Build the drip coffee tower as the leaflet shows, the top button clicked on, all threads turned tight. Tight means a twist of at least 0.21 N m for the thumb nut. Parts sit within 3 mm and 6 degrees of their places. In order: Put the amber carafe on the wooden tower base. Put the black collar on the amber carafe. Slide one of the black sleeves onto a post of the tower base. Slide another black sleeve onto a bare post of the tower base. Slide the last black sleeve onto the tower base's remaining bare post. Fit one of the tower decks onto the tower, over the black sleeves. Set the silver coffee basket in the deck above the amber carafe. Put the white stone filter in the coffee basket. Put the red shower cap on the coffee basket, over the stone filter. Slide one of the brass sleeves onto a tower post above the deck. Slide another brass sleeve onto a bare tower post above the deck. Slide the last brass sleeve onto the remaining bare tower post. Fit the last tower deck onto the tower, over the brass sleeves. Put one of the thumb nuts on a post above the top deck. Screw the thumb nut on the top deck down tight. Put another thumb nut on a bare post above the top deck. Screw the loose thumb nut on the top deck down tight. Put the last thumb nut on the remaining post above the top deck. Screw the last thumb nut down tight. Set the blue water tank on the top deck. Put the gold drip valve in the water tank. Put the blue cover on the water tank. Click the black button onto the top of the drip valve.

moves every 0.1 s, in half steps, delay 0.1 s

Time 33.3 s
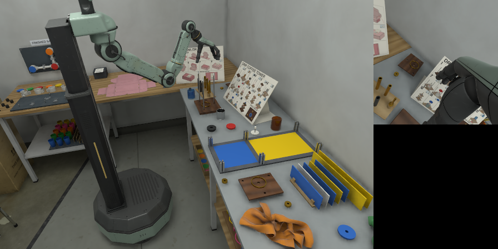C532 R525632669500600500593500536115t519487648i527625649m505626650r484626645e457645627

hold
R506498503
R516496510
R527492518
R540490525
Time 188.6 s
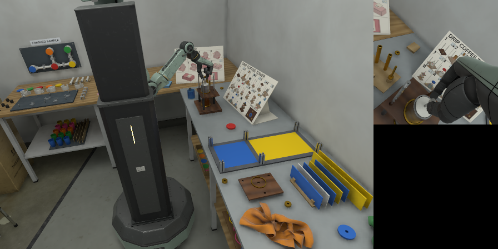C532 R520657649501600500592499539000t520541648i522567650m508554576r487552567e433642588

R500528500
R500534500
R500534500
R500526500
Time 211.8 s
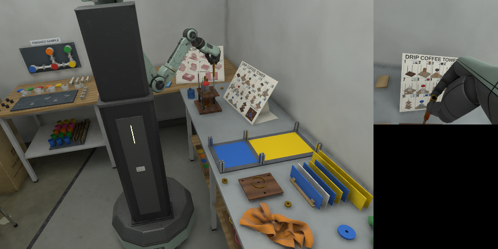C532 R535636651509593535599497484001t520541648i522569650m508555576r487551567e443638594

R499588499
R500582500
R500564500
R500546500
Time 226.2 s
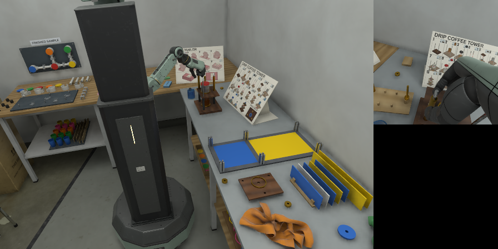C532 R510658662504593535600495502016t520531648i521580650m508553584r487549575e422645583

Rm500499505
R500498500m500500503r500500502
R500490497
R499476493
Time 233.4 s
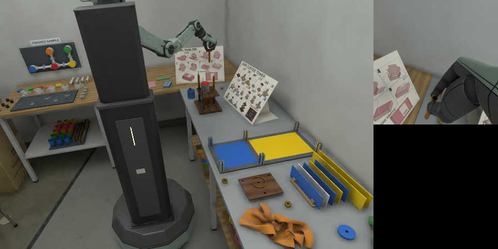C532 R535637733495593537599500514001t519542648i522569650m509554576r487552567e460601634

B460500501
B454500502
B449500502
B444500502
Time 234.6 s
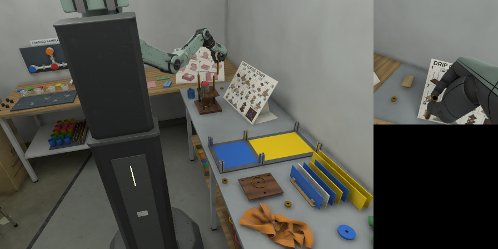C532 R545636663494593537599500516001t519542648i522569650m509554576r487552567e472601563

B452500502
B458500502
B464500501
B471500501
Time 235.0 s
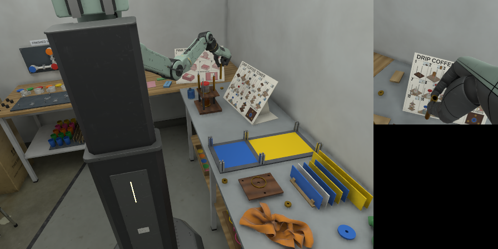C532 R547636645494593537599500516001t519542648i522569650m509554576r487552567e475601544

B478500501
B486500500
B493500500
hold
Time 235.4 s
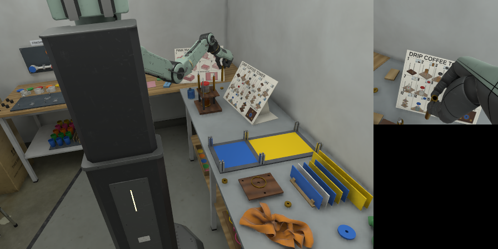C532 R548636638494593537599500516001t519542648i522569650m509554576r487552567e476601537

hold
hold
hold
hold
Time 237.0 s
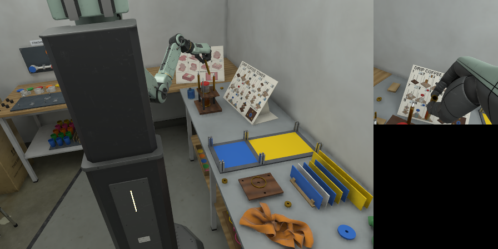C532 R516620631524587544593466516001t519542648i522569650m509554576r487552567e450625526

R421494483503498477500
R438500489501500482500
R460508494500500489500
R480516497500498494500
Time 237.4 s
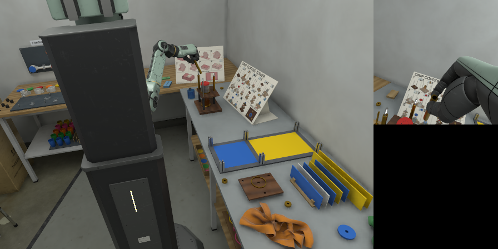C532 R502620628536582545587453516001t521542648i522569650m509554576r487552567e441630520

R493518499
R500516500500500500500
R500508500
hold
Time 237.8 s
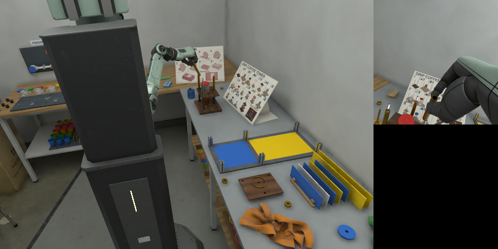C532 R501623628536582545586452517001t521542648i522569650m509554576r487552567e440632519

hold
hold
R501504499499500496500
R503508500499502490500
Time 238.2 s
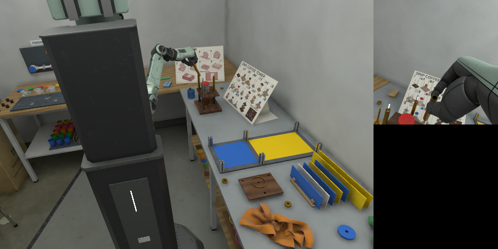C532 R502624628537581545586452517001t521542648i522569650m509554576r487552567e440632518

R503512500499502490500
R504514499499502493500
R507514499
R507512501
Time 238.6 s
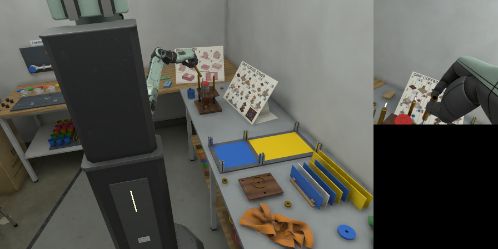C532 R503627628542580543583447516001t521542648i522569650m509554576r487552567e439633517

R507510501
R507508501499500501500t501513496
R510504501499500504500
R511498503499500507500
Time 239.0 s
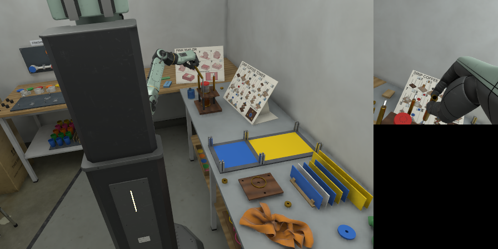C532 R505628629541581543584449516001t520542648i522569650m509554576r487552567e440632518

R514496503499500513500
R517494503496500518500
R523492503496500524500
R527492504494500528500
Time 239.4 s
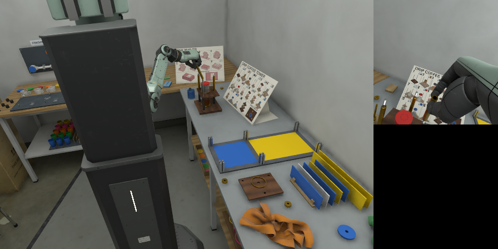C532 R508628629530586541590461517001t520542648i522569650m509554576r487552567e444629522

R527494504494500528500
R525498506494498525500
R527502504494500525500
R527502504494500528500
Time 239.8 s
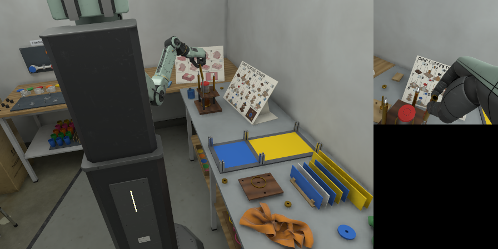C532 R513628630511592537596481519001t520542648i522569650m509554576r487552567e452623528

R521500504496500521500
R516500501497500514500
R507500499499500507500
R500498500
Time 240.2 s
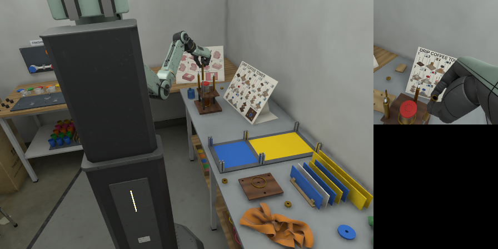C532 R516629631499594535598494519001t520542648i522569650m509554576r487552567e457618531

hold
hold
R500516500
R500536500
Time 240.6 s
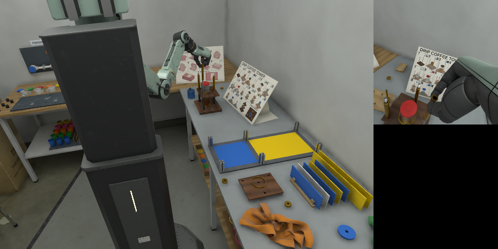C532 R516630631500594535598493519001t520542648i522569650m509554576r487552567e457619531

R499562499
R500578500
R500586500
R501582499
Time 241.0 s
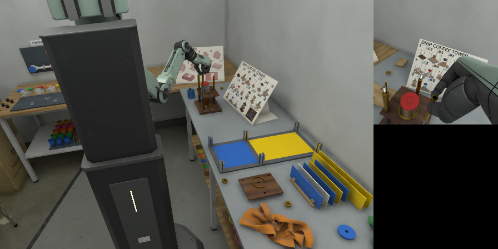C532 R516646631499594535598493519001t520542648i522569650m509554576r487552567e455623527

R500566497
R501546499
R500528500
R500518500
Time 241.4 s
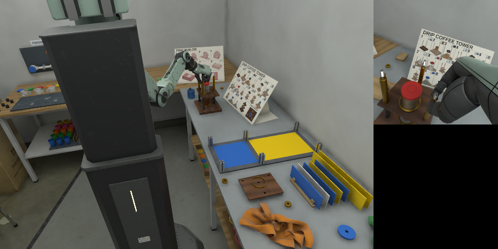C532 R516657631500594535598493519001t520542648i522569650m509554576r487552567e454625524

hold
hold
hold
R501500499t501506498i501493498
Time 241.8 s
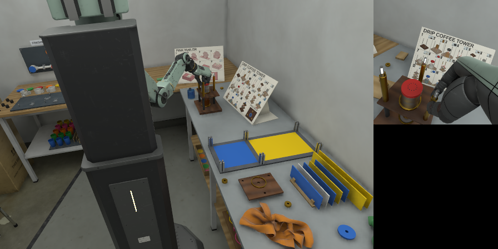C532 R516658631500594535598493519001t520542648i522569650m509554576r487552567e454625524

Rt500499500i500499500
Ri500501500
R500498500
Rt500500499i500501500
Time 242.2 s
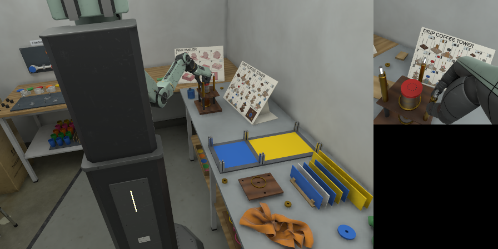C532 R516658631500594535598493519004t520539648i522570650m509554576r487552567e454625524

Rt500499500i500502500
Rt500496500i499506500m500500501r500500501
Rt500493501i499507500m500501504r500498505
Ri499506500m500498508r500497508
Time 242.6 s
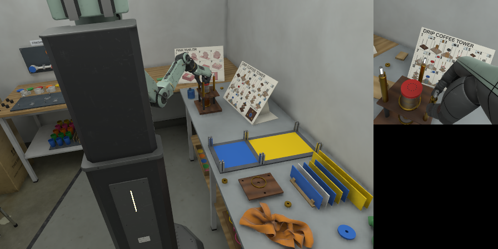C532 R516658631500594535598493519010t520536648i521576650m509554577r487551569e454625524

Rt500497500i499504500m500496507r500497508
Rm499499507r500499506
Rm499500506r500500504
Rm499501504r500500503
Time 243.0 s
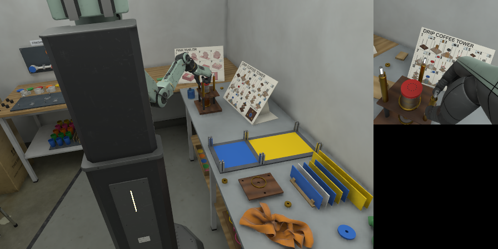C532 R516658631500594535598493519014t520533648i520580650m508552587r487548578e454625524

Rm500500503
R500492497
R500480494
R500466492
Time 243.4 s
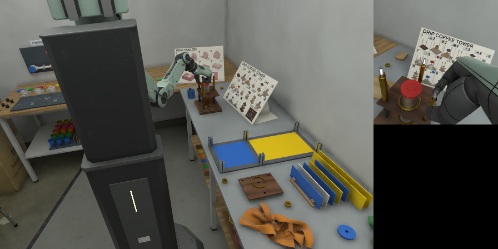C532 R516656630500594535598493519014t520533648i520580650m508552589r487548579e454626524

R500452489
R500452489
R500462494
R500478497
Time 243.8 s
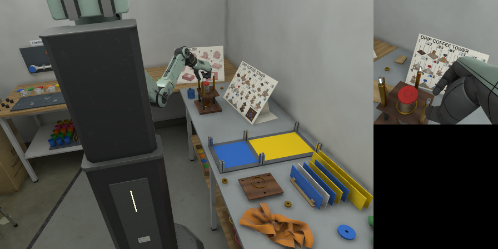C532 R516647628500594535598493519014t520533648i520580650m508552589r487548580e454625524

hold
R500500500
hold
hold
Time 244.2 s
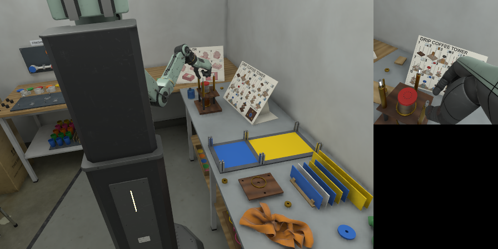C532 R516645628500594535598493519014t520533648i520580650m508552589r487548580e454625524

Rt500498501i500502501m500500501
Rt500489503i500513503m499502514
Rt500473503i504529503m498516540
Rt500463500i509537499m499550555
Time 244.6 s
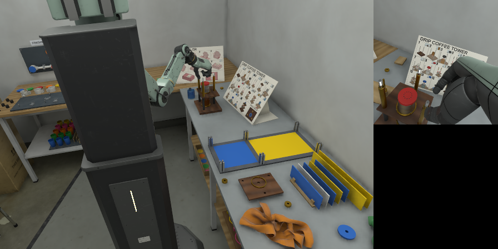C532 R516645628500594535598493519034t519521651i521595653m507554607r487548580e454625524

Rt500466496i508530496m499566543
Rt500479496i507517496m502551519
Rm502530503
Ri502503499
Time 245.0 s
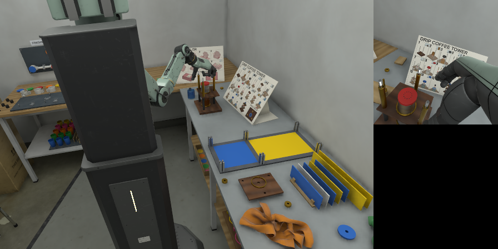C532 R516645628500594535598493519115t519488648i530625649m508619650r487548580e454625524

hold
R503502492500502500500t500505501i500496501m500493500
R506506477499504501500t500509501i500493501m500489500
R511512458497506500500t500511501i500490501m500489500
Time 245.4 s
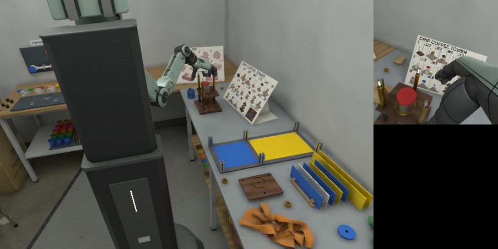C532 R517646626500594534598494518109t520492649i531621650m508618650r487548580e454626523

R520518438496508499500t500511500i500490500m500491500
R524524419496512499500t500510500i500490500m500491500
R527526411494514500500t500511500i500490500m500489500
R530528405494514500500t500511500i500490500m500489500
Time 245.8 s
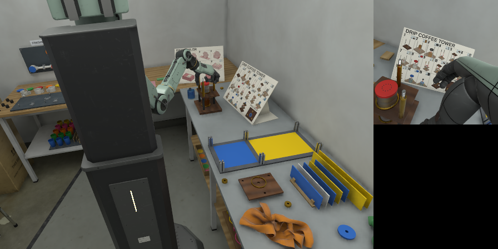C532 R522651609503595531599493510082t520505649i531608650m508606650r487548580e453632513

R528530404494514500500t500511500i500490500m500489500
R528530404492514500500t500510500i500490500m500495500
R530528405492514500500t500503500i500496500m500495500
R530528405494514500500t500502500i500496500m500496500
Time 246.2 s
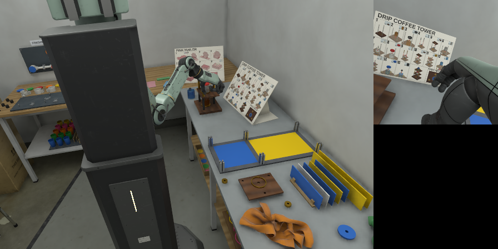C532 R528657588506596527600494500060t520517649i531596650m508596650r487548580e451638502

R530530402493514501500t500499500i500499500m500499500
R530530402493514501500t501513499i500492499m500494499r500500499
R530530405493516501500t500501500i500498500m500499500r500500501
R530530405493516501500t500504500i500497500m500498500r500500501
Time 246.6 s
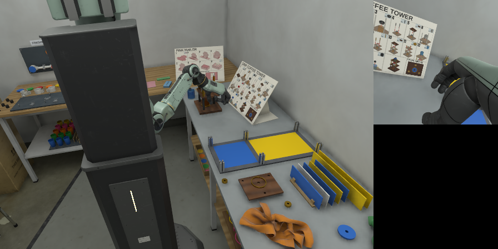C532 R535664566508597522599495489049t520523648i531591650m508591650r487548579e449642491

R530528405493514501500t499496500i500502500m500502500r500500501
R530530405493514501500
R528530404493514501500
R528528404493514501500
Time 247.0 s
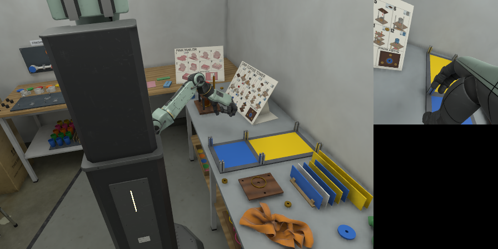C532 R541671545508598517598496479054t519520649i531593650m508593650r487548580e446644482

R530528405493516501500
R530530405493516501500
R531530404493514501500
R530530402494514503500
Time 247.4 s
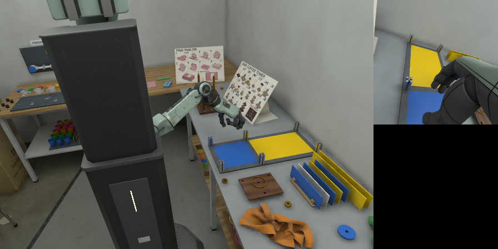C532 R548677523508599511595496468054t519519648i531593650m508593650r487548580e444645477

R530528405494514503500
R530528405494514503500
R530528405494514503500
R531530404494516503500
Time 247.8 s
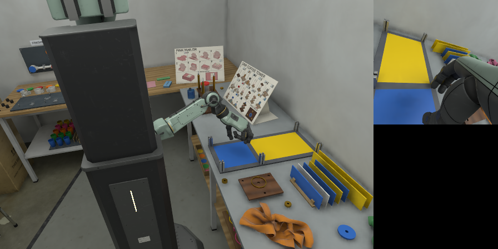C532 R554684502506600507591498459054t519519648i531593650m508593650r487548580e444645473

R531528404494516503500
R530528405494514503500
R531528404494514503500
R531528404494514503500
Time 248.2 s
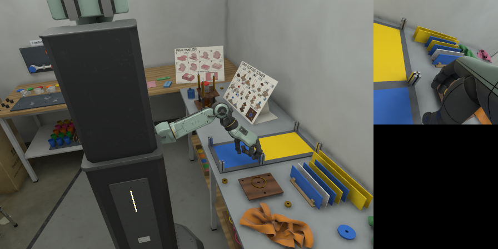C532 R561690480503600504586499449054t519519648i531593650m508593650r487548580e447645471

R530528405494514503500
R528526412494514503500
R525522424496512501500
R520520443497510503500
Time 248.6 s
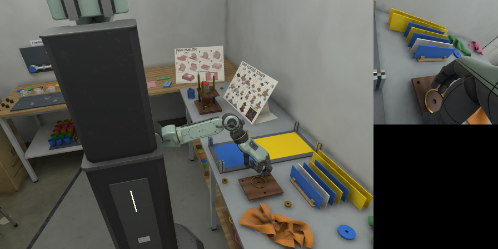C532 R567696461501600501581500441054t519519648i531593650m508593650r487548580e453643469

R511520466
R506518486
R501516496
R500512500
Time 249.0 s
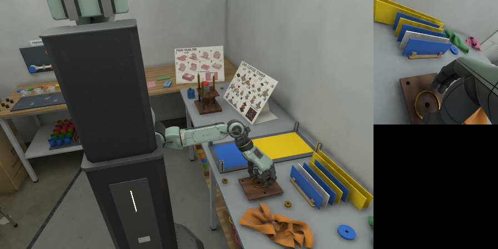C532 R568700456499600500579501439054t519519648i531593650m508593650r487548580e456643468

R501506501
hold
R500500500
hold
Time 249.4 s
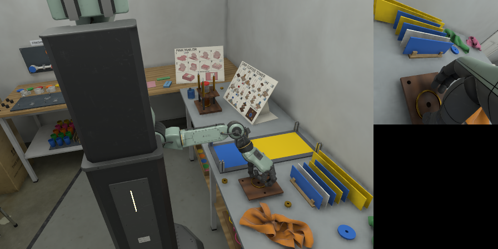C532 R569701456500600500579500439054t519519648i531593650m508593650r487548580e456643468

R497502500500502500500
R494504500
R493508499
R496510499499500499500
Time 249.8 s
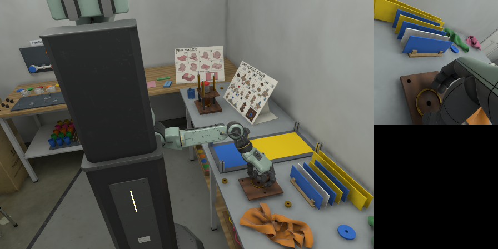C532 R568702456500600500579500438054t519519648i531593650m508593650r487548580e455643468

R499508499
hold
hold
Rt500502500i500498500m500498500
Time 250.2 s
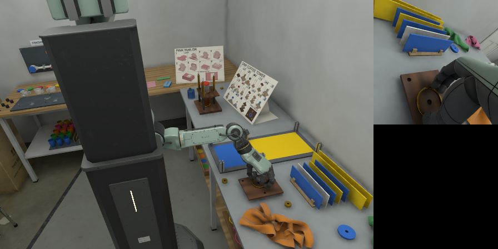C532 R567703456500600500579499438055t519519648i531593650m508593650r487548580e455643468

Rt500505500i500495500m500495500
hold
Rt500505500i500495500m500495500
Rt500504500i500495500m501500500
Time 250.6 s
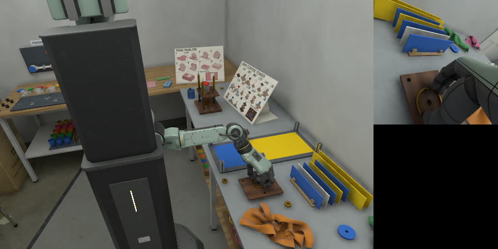C532 R568703456500600500579499438047t519523649i531589650m508590650r487548580e455643468

R499504501t500504500i500495500m500501500
Rt500504500i500495500
R499504501t501500500i500499500m500499500
Rt501509499i499495499m500494499r500500498
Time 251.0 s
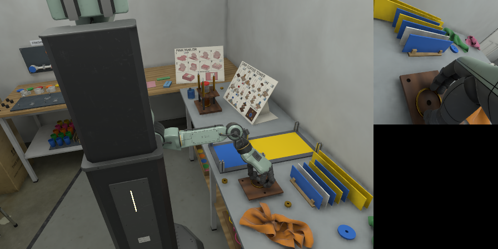C532 R568703456501600499578499438045t519524649i531586650m508591650r487548580e455643468

Rt502519496i499490498m500489497r500500496
Rt502526494i499487497m500487496
Rr500500496
Rr500500497
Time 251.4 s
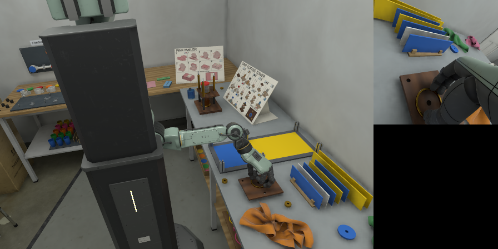C532 R568703456501600499578499438044t519524649i531586650m508590650r487548576e455643468

Rr500500497
Rm499487496r500500497
hold
Rr500501497
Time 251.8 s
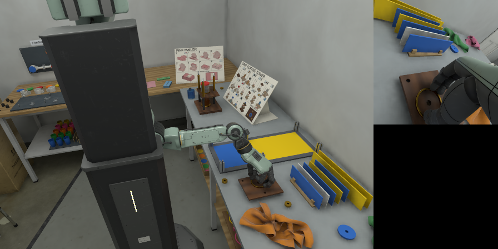C532 R568703456501600500578499438044t519524649i531586650m508590650r487548572e455643468

hold
Rr500501497
R499502501
R499492501r500501498
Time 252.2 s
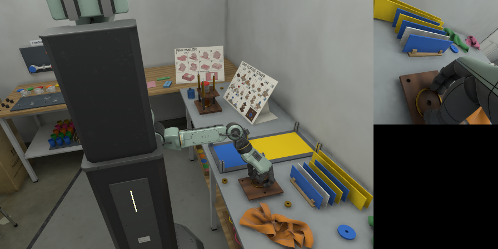C532 R568703456501600500578499438044t519524649i531586650m508590650r487550569e455643468

R499478501
R499456504
R496440513500498500500r500502499
R492432534500492500500
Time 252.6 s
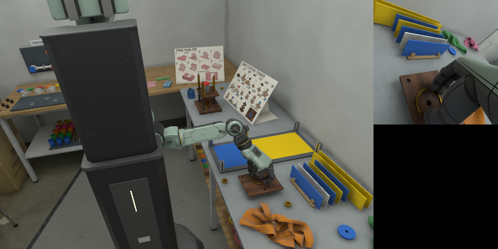C532 R567694457501600500579499439044t519524649i531586650m508590650r487551568e454643468

R487430555500486500500
R483434574500482500500
R480440585500480503500
R479444592500480503500
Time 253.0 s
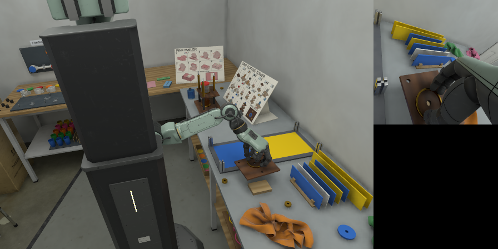C532 R563680472501600499586499449044t519524649i531586650m508589650r487552567e452644471

R478448593501478501500
R479452595501478501500
R478454596500478500500
R476454598500476500500
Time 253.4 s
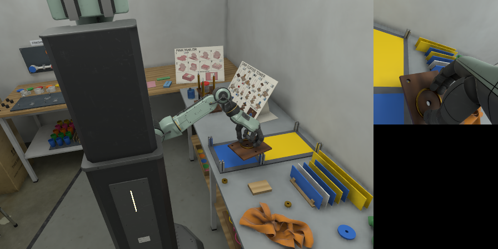C532 R559669493501600499593499463044t519524649i531586650m508589650r487552567e452643475

R476456598501476501500
R479458598501478501500
R478460599501478501500
R478460599503476500500
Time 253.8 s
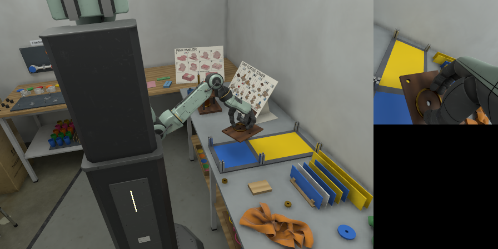C532 R553660514501600499598499480044t519524649i531586650m508589650r487552567e455642481

R478462599501476501500
R476462600501476501500
R475464599501478501500
R476464598500478500500
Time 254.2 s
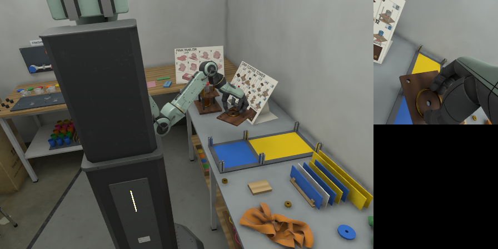C532 R548652536501600499600499497044t519524649i531586650m508589650r487552567e458640489

R476464598500476500500
R476466600503476500500
R476468600503476500500
R476468600501476501500
